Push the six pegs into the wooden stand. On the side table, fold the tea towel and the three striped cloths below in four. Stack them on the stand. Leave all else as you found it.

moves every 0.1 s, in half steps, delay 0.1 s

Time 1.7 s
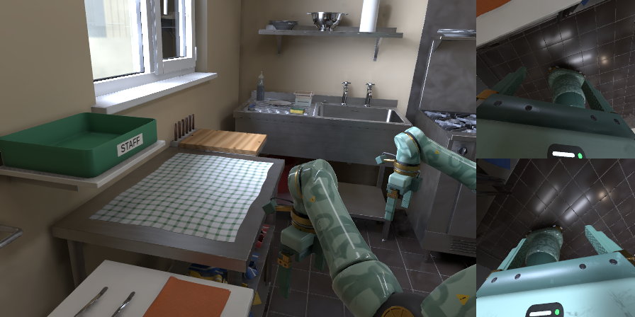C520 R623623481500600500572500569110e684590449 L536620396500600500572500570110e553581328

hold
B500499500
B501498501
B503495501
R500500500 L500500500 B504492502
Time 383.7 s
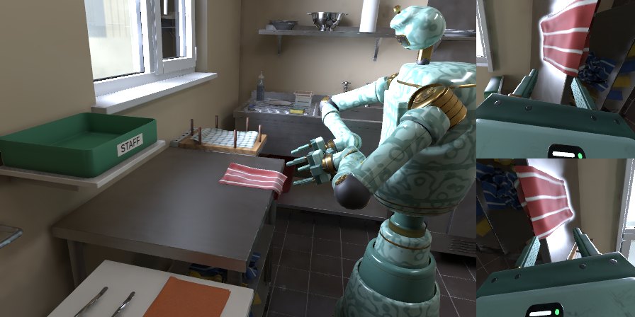C520 R560619575409541509459409505067e607574638 L552620543416541535538591483067e577595455

R499536501502496510504 L503538514504504510504
R497538503502498510500e498514487 L502538510504504510500
R496538502500498511500 L499538507504502510500
R493538502500498511500 L494538503506502508500e502506510
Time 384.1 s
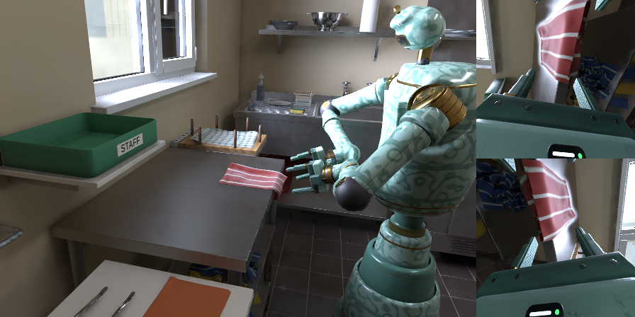C520 R559628576406533508467406503076e607578636 L552629547414533538530595486076e579598457

R492538503502500510505 L490538502504500510506e500504511
R486538503502500510500 L486536503504500510500
R482534505500500508500 L482532505504500510500
R475522506500500508500 L473522505503500508500
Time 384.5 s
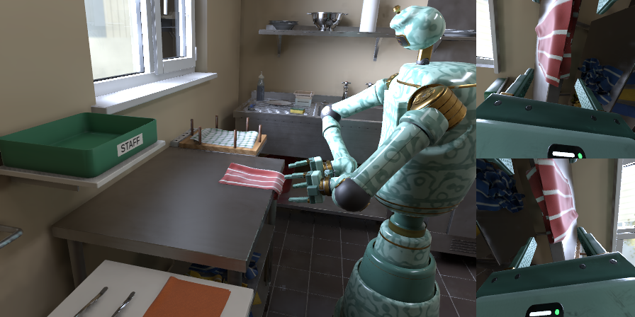C520 R557636576403525508475403502081e608583632 L550637548412524540522597490082e579599460

R466510509500500508500e503506497 L465510508503500506500
R459504511500500506500 L459504508502500504500
R462498511502500504491 L461498509502500504490
R475482506502498507500 L475482506504500507500
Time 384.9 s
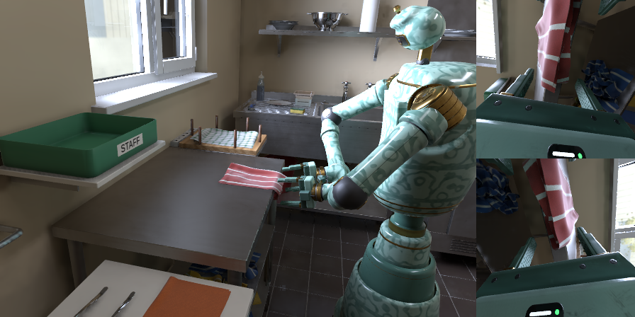C520 R549640578402519508481402502081e607585630 L543641549410519540517598492082e578599463

R492468503499500510480 L490468502504500510485
R504464501499500510500 L503464497503500508500e493492493
R510470498500500508489 L508470497503500506489e494492494
R501480501 L501480499502500504500
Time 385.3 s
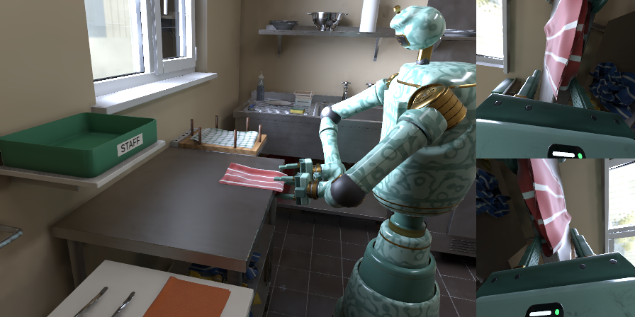C520 R546634579401513507487401501056e607583632 L540635550409513541511599495057e577598463

R493488502 L493488502
R493494502 L493494502
R497498500
hold
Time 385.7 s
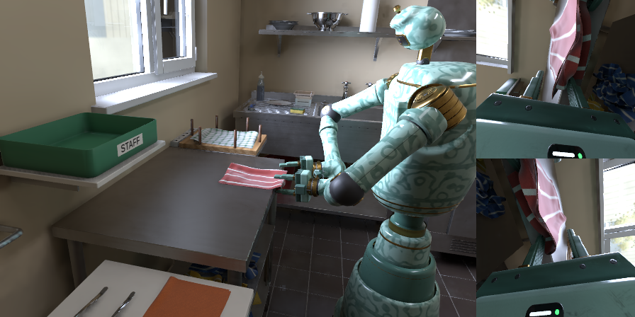C520 R546632579401511508489401501045e607582632 L539632550409511541510599495046e576597463

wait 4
R501498499
hold
R501500499
hold
R500500500500500500482 L501500499500500500505
R500498500 L504504498500502500500
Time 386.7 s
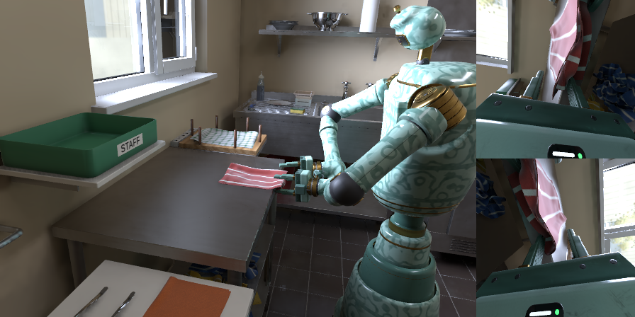C520 R546632579401511508489401501045e607582632 L539632550409511541510599495046e576596463

R500496500500500500469 L510508498500504500514
L517510497500506500500
R503496500 L521510495500506500503
R503494500 L525508497500508500500
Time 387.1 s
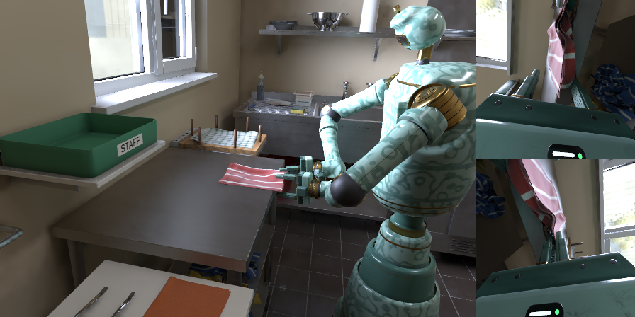C520 R546631579401511508489401501005e607582632 L541634550411511544509599495064e576597462

L527506498500510500503
R501496499 L527504498500508500500
R504494498 L527504498500508500500
L525502499500508500500
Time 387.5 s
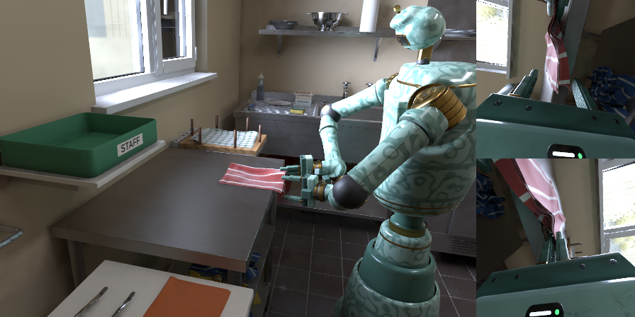C520 R546630579401511507489401501005e607582633 L547636549414511549509599494067e577597460

R503496500 L524500501500506500503
R503496500 L518500501500504500500e497500500
L513500501
L506498503501502501500
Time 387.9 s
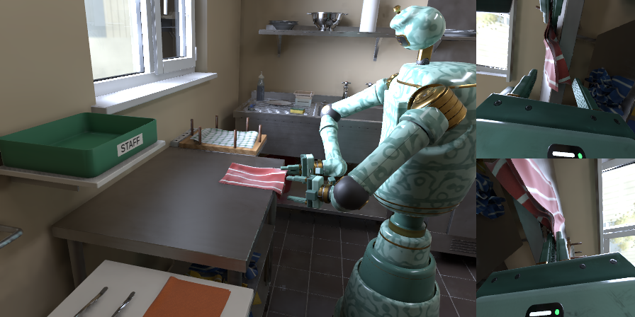C520 R547630579401511508489401501005e607582633 L551636549416511553509599494070e578597458

L503500500
hold
hold
L503500508500502500500
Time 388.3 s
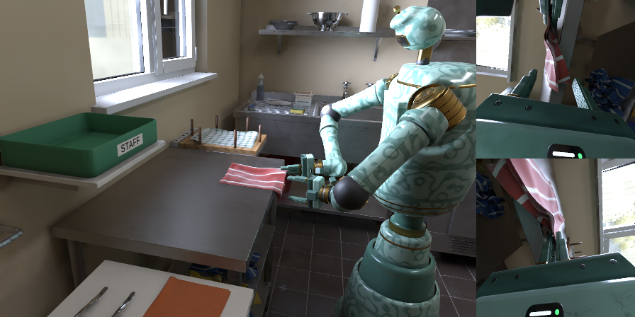C520 R547630579401511508489401501005e607582633 L552636549416510553509599495070e578597458

L503502517
L505502527500504500500
L504504531499506499500
L501502534500508500500
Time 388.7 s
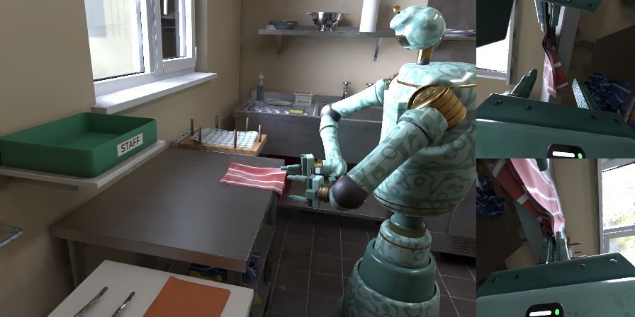C520 R547630579401511508489401501005e607582633 L553637553417510555509599494070e578598461

L498502534500508500500
L494502536500510500500e485488527
L489500534500510500500e482484527
L482498527500508500500
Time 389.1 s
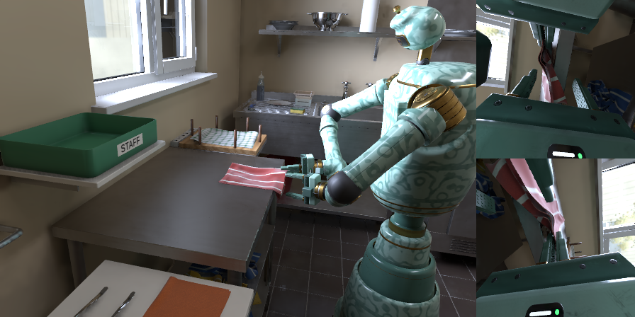C520 R547630579401511508489401501005e607582633 L552637561421510561508599494070e576597466

L476496522500504500500
L474494519501502501500
L473492516501502501494
L480486512501504501500
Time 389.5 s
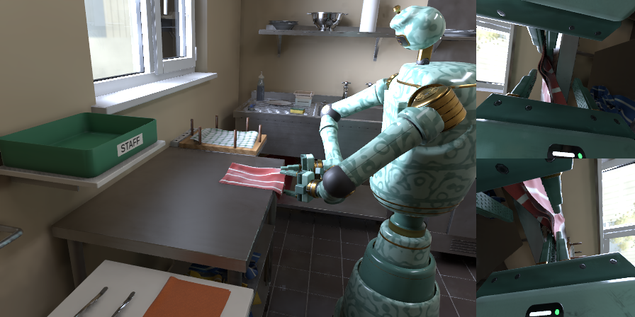C520 R547630579401511508489401501005e607582633 L546637566423509563507600494070e573595471

L487476507501504501495
L494468503503502503500
L499466499503500503494e489486495
L496468496502498504500
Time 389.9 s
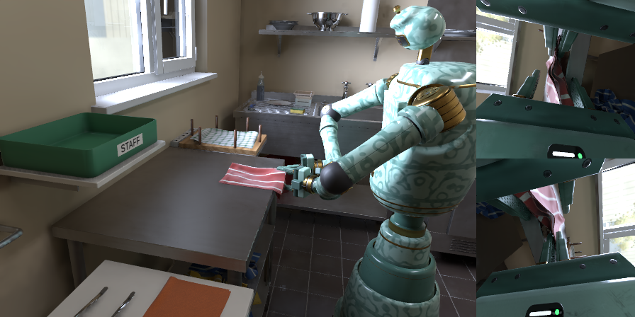C520 R547630579401511508489401501005e607582633 L544631567424507565506600496053e571592471

L490472493502496504497
L485478483503490503500
L480484475504484504500
L487494471500484503500
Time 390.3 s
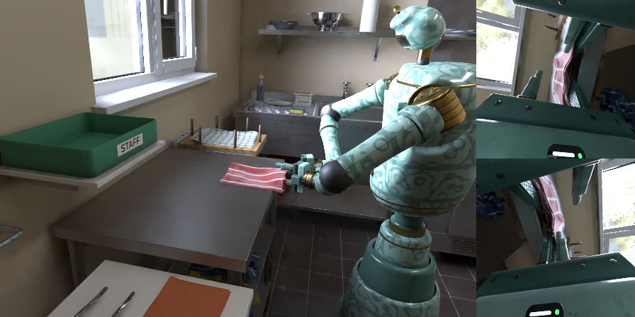C520 R547630579401511508489401501005e607582633 L541626565421505561504600497050e570590469

L491496472499484501500
L494498478500486500500
L495498482501490501500
hold
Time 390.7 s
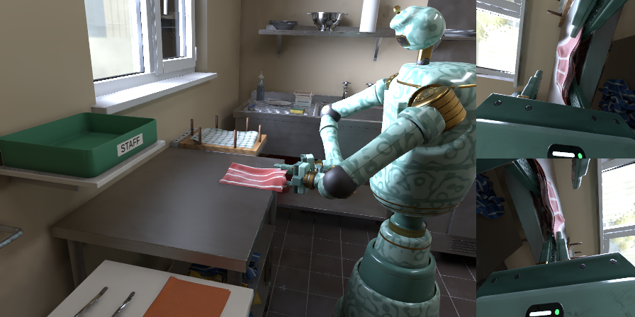C520 R547630579401511508489401501005e607582633 L539626559415504552503600498050e572593466

L500500497500498500500
hold
hold
hold
L500500494500498500500
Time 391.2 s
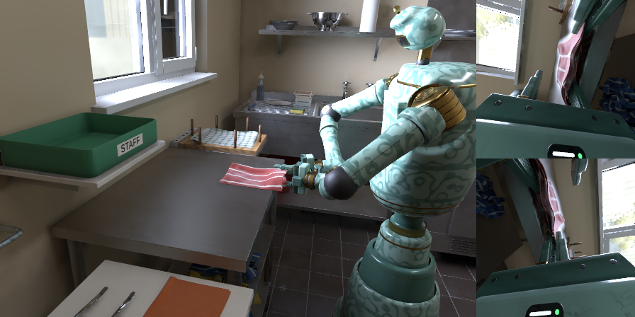C520 R547630579401511508489401501005e607582633 L539626559414504550503600498050e573594466

L498500487500496500497
L497500480500494500500e501498493
L495500476499492499500
L494502475499490499500
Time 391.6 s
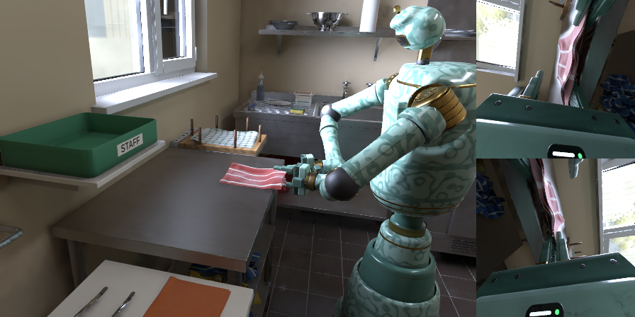C520 R547630579401511508489401501005e607582633 L538626555412504547503600498047e573594465

L494502475500490497500
L495500482500492500500
L498500487500494500497
L500500494500498500497
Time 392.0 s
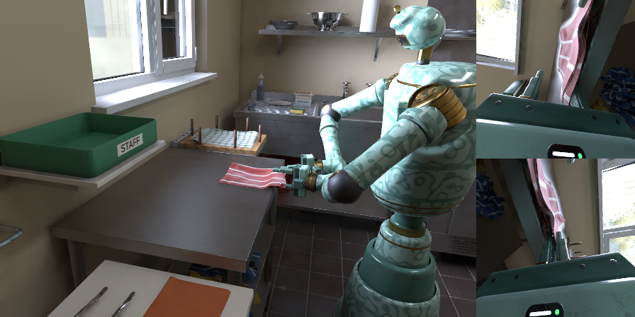C520 R547630579401511508489401501005e607582633 L537626551409505542505600498047e574595462

hold
hold
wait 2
L500506500500500500479
L500512500500500500460
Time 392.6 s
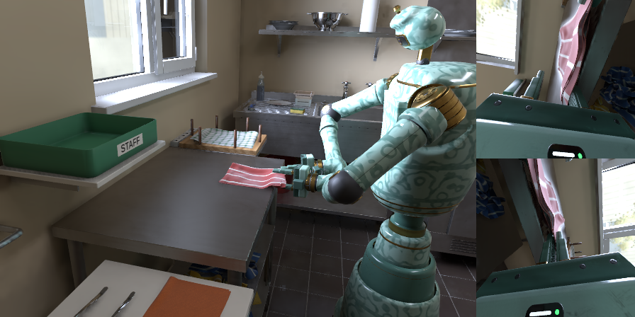C520 R547630579401511508489401501005e607582633 L537626550409505541505600498044e575595462

L501512499500500500477
L503512500
hold
hold
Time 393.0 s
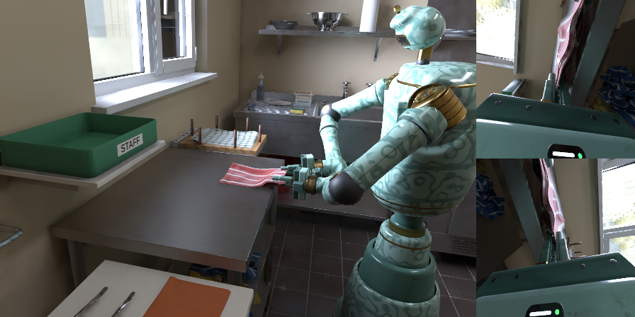C520 R547630579401511508489401501005e607582633 L537629550409505541505600498004e575596463

hold
R499482501501500499500 L499486499497500494500
R493464502501500496500e490470513 L496470502496500490500
R486448503500500492500e485454519 L490456502494500486500
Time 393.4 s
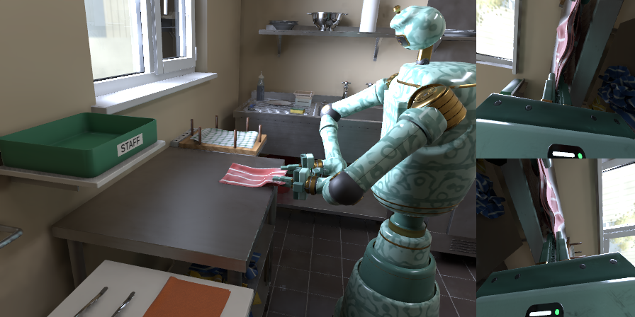C520 R547628579401511508489401501005e607581634 L537628550409507541507600497004e575595462

R479438505498500490500e485444522 L483444503494500486500e471462489
R470434505498500490500e486438520 L476440505494500486500e470458494
R465436508500500489500e486436517 L470438508494500489500e473460496
R462438508500500489500e486436514 L465440508494500489500e473460499
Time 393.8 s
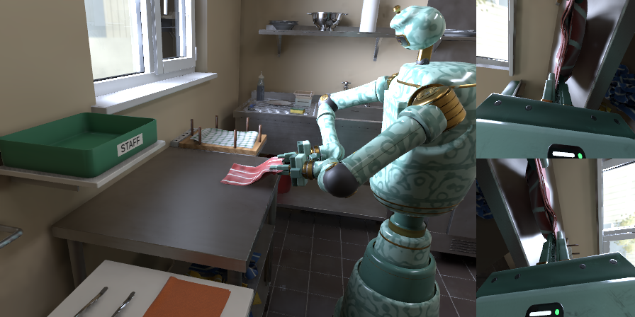C520 R543618580402517507483402501005e604570638 L534619551410517541515599493004e570588460

R458440509500500489500e489434512 L459442508496500490500e472456501
R455442509500500489500e490434507 L458442509497500489500
R456442508500500489500e492434503 L458440509497500489500
R458440507500500489500 L459442508496500490500
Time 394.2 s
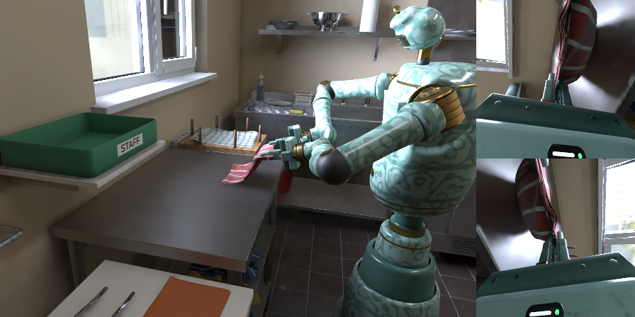C520 R534604582404526507475403502005e601555640 L525606553412525540523597489004e564579460

R458440507498500490500 L461442507494500492500
R456440508500500492500 L461442507497500492500
R456440508500500492500 L459440508497500492500
R456440508500500492500e500442494 L459442508498500493500
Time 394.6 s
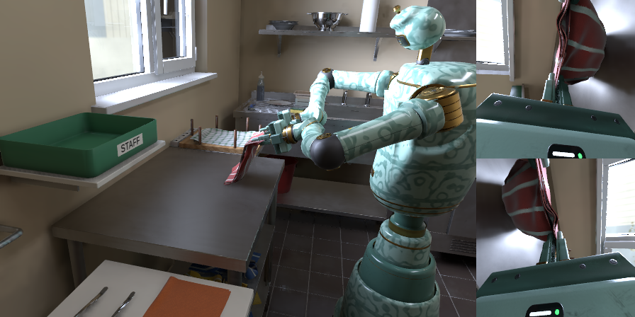C520 R523590584406534507467406502005e601543641 L515592555414534539531594486004e560569461

R456440508498500493500e500446492 L458442507497500494500
R455442507498500493500e500450489 L456442508496500493500
R454442508500500492500 L455442507497500492500
R452444510500500492500 L455444507498500493500
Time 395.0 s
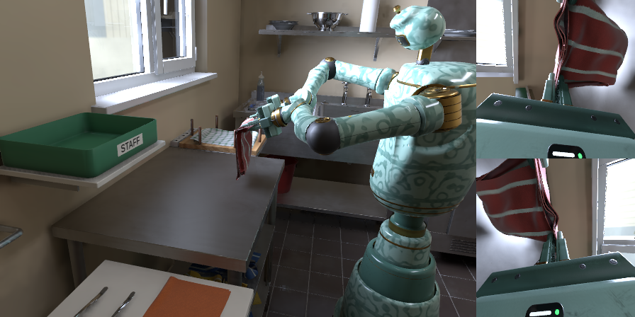C520 R513577586408539507461408503005e601531639 L505580557416539537536592484004e557559464

R452444507500500494500 L454446508497502494500e492452517
R451444508500500494500 L451446508497502494500
R449446510500500494500 L451446508497500494500
R449448510500500494500 L451446508498500496500
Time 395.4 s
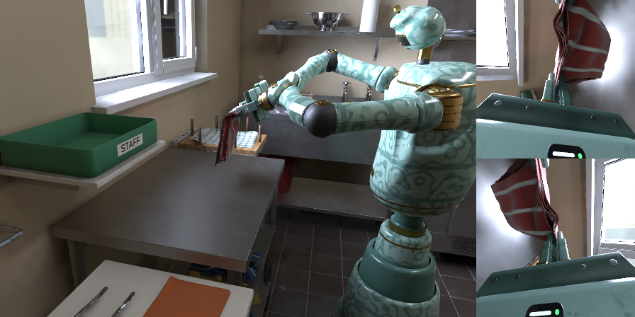C520 R502565588410544507456410503005e600523634 L494568559418544537540590482004e555549467

R446448510 L448448508498500496500
R445450508498500496500 L446450510498500496500
R446452510498500496500 L446450510500500497500
R452456510500500497500 L451456508500500497500
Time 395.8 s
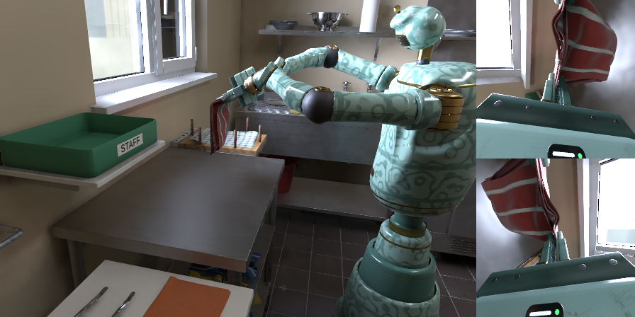C520 R490554590412547507453412504005e597519628 L483557561420548536543588480004e554542475

R456464508500500497500 L458462507
R466474506 L468470505499500499500
R477480503501500499500 L476480502
R489488503 L487490502
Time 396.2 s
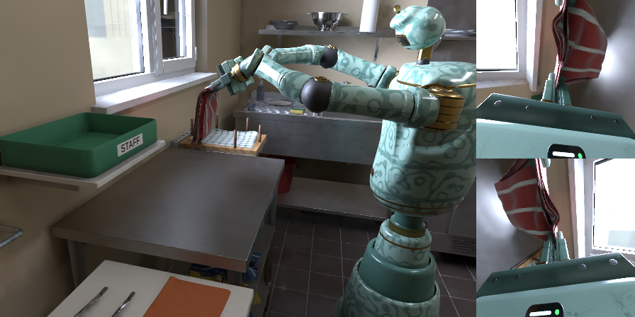C520 R480547592413550506450413504005e593519620 L473549562421550536545587480004e555537483

hold
R501500499 L503498500
hold
hold
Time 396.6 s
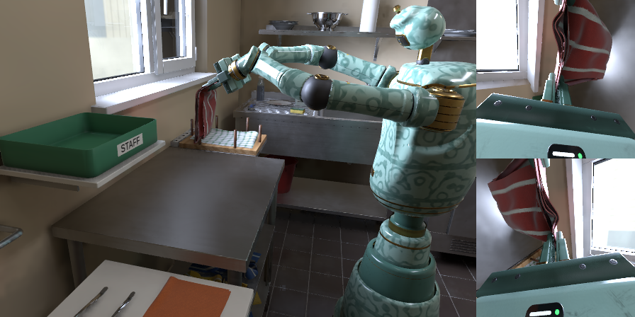C520 R479545592414550506450413504005e592520618 L471548563421550536545587479004e555536485

hold
hold
hold
hold
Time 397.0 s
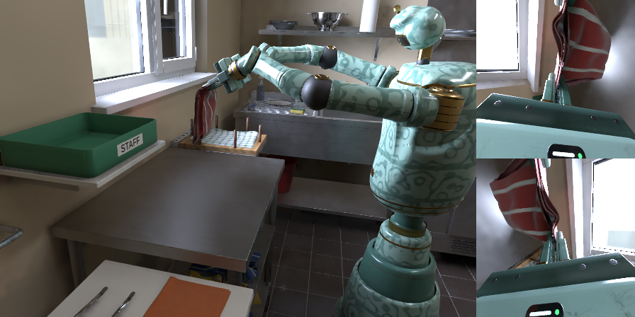C520 R479545592414550507450413504005e592520618 L471548563421550536545587479004e555536485

hold
hold
hold
hold
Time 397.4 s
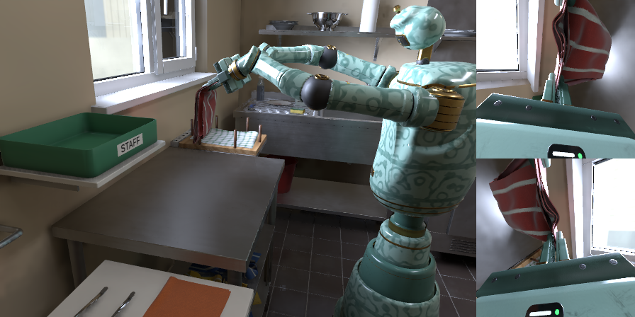C520 R479545592414550507450413504005e592520618 L471548563421550536545587479004e555536485

hold
B500499500
B502495500
B504490500
L500500503499500499500 B506485500
B509480500
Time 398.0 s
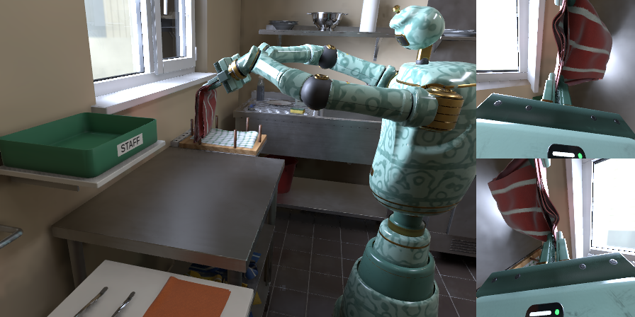C520 R478545594414550507450413503005e592520620 L471548565421549536545587480004e555536487

B511475500
B512471500
B514467500
L503498503 B516463500
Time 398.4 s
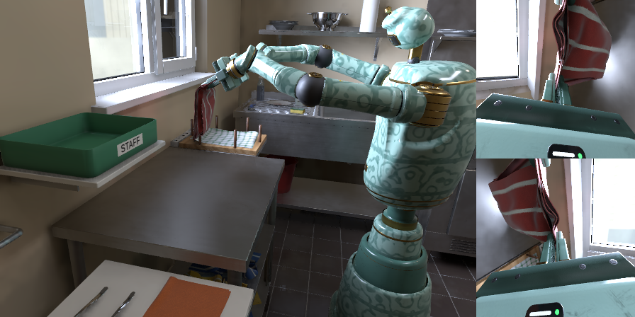C520 R477545605414550507450413503005e590520631 L469548576421550536546587479004e553536499

B517460500
B519457500
B520454500
B520452500
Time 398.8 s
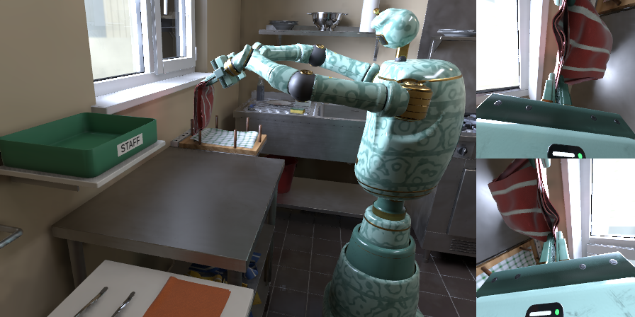C520 R474545624414550507450413504005e587520650 L466548595421550536546587479004e550536517

B521451500
B522449500
B522449500
B522449500
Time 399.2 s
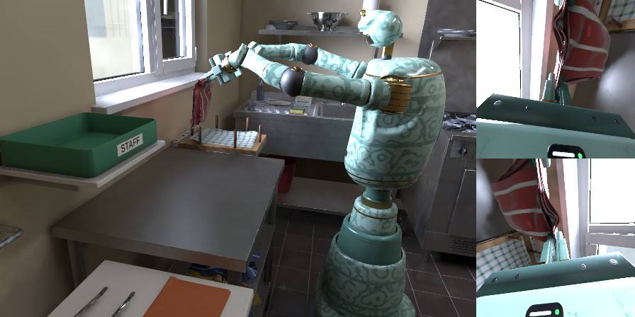C520 R470545647414550507450413504005e584520673 L463548618421550536546587479004e547536541

B522450500
B521451500
B520452499
B520454499
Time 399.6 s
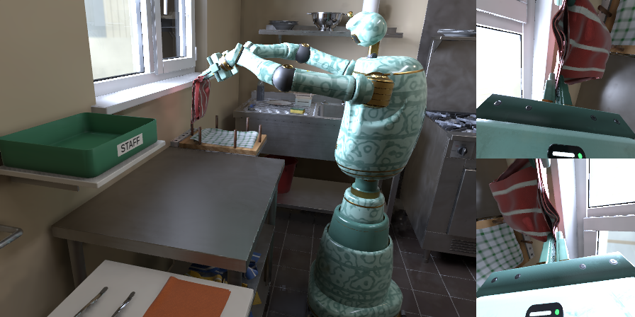C520 R466545671414550507450413504005e580520697 L459548642421550536546587479004e543536564

B519456500
B517459500
B516462500
B514467500
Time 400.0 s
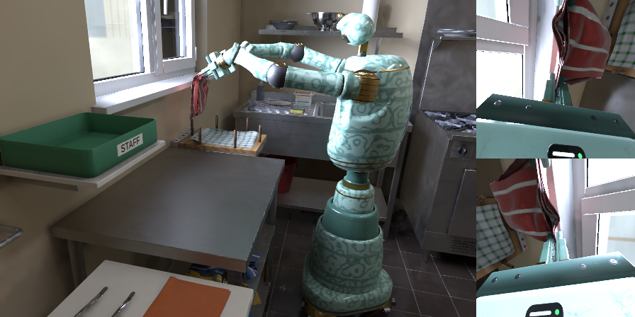C520 R463545692414550507450413504005e577520718 L455548663421550536546586479004e540536585

B513470500
B511475500
B509479500
B507484500
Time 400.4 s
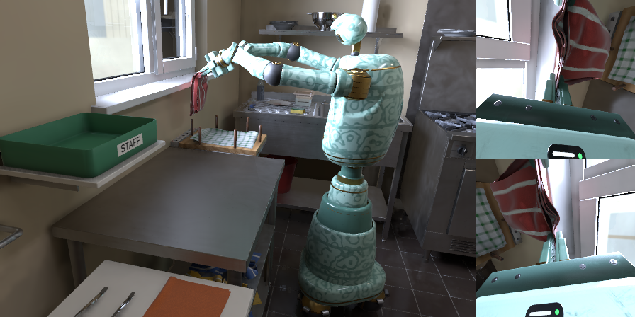C520 R461545706414550507450413504005e574520732 L453548677421550536546586479004e537536599

B505489500
B502494500
hold
hold
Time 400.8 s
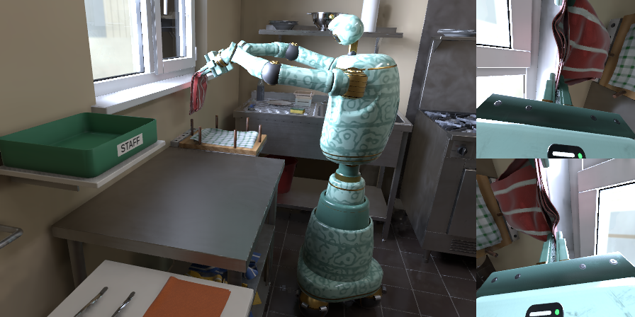C520 R460545712414550507450413504005e574520737 L452548683421550536546586479004e537536605

hold
hold
hold
hold
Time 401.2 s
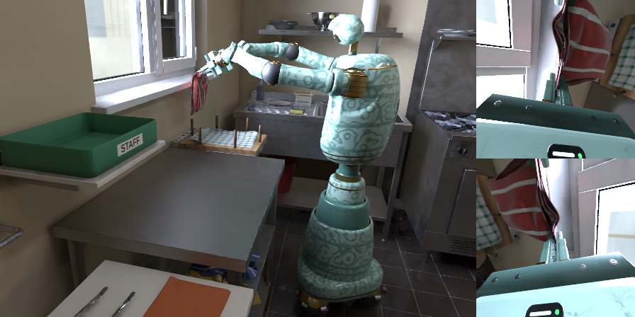C520 R460545712414550507450413504005e574520737 L452548682421550536546587479004e537536605

hold
hold
hold
hold
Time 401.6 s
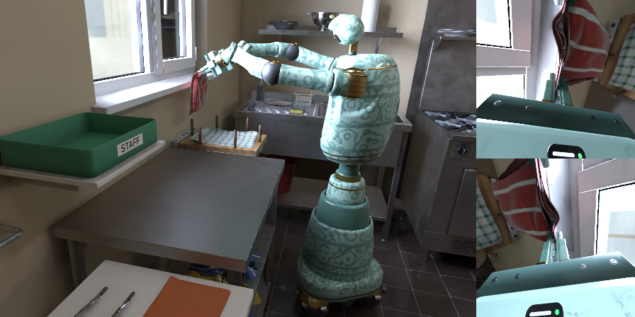C520 R460545711414550507450413504005e574520737 L453548682421550536546587479004e537536605

hold
hold
hold
R501510499 L501510499
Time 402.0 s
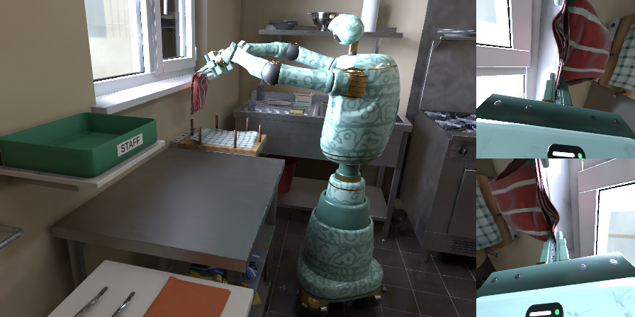C520 R460545711414550507450413504005e574520737 L453548682421550536546587479004e537536605

R503522497 L503522497
R504534498 L503536497
R503542500 L503544497
R504548498 L503548497
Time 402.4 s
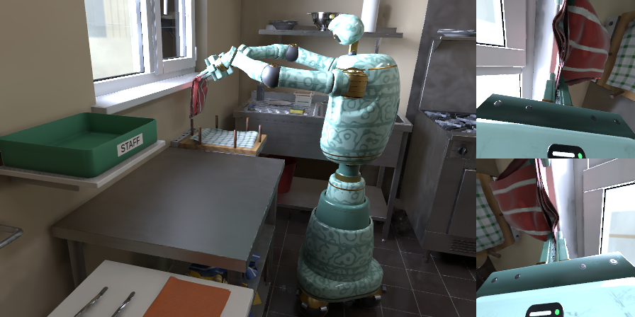C520 R460551711414550507450413504005e573521738 L453554682421550536546587479004e536538603

R504548498 L504548496
R504546498 L504546496
R504548498 L504546498
R504546498 L504546498
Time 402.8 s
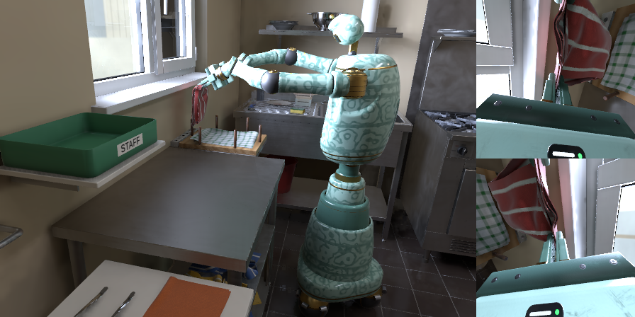C520 R461562711414550507450413504005e573526739 L453565681421550536545587479004e536544601

R506546500e497518503 L504548498
R507546498e497518503 L504546498
R507548498e496522502 L504548498
R507548498e494524500 L507546498
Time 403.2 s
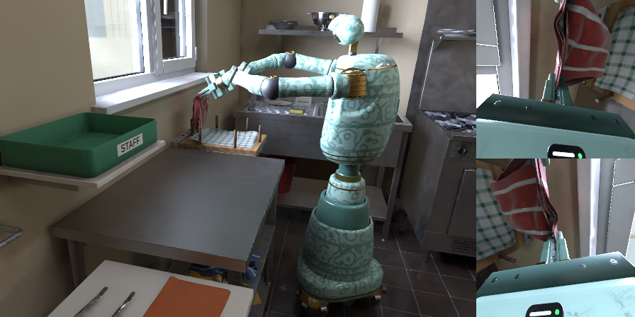C520 R462572711414550507450413503005e572531740 L454575681421550536545587479004e536550600

R508544497e496524502 L510546498
R518542495e502518510 L518542495
R528536494 L524536492
R534534491 L532534492
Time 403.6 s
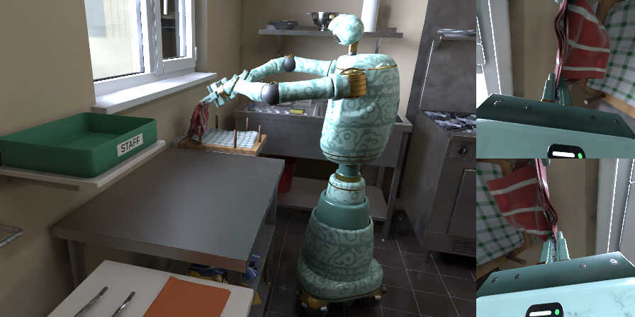C520 R464582710413550507450413504005e572535741 L457585680421550536545587479004e537555599

R535530492 L535530492
R537530491 L537530491e504514476
R538530492499500499500 L535530489
R539530491 L537528491
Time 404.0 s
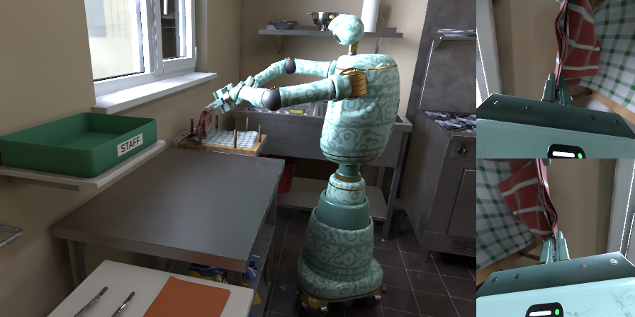C520 R472589708413550507450413504005e573539746 L464592678421550536545587479004e537560593

R539530491500500497500 L537528491499498499500
R538528489 L538528492
R539526491 L538526492500500497500
R539526491 L538526489
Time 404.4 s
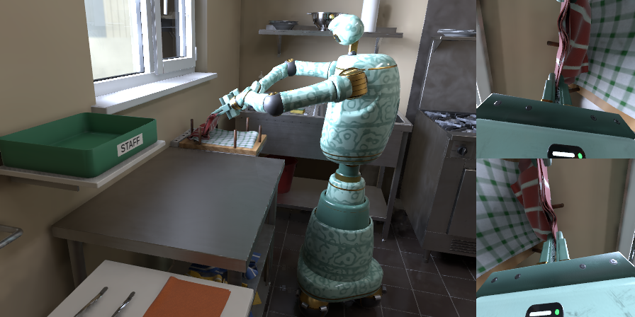C520 R479595706414551506450414504005e575542750 L471597677421550535546586479004e539564589

R539526491 L539526491
R539528491500500497500e504510507 L539526491
R539528491e503510506 L537526491499500499500
R538528489e504516507 L537528491
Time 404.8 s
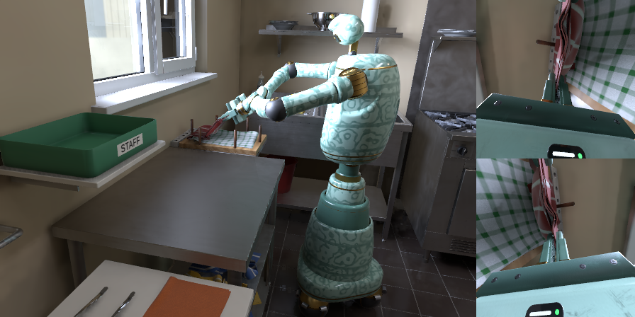C520 R489602704414551506449414504005e577545752 L480604674422551536547586479004e540569585

R538530489e506520508 L537530491499500499500
R538530492e506520506 L537528491
R538530492500500497500 L535528492
R537530491 L535528492499500499500
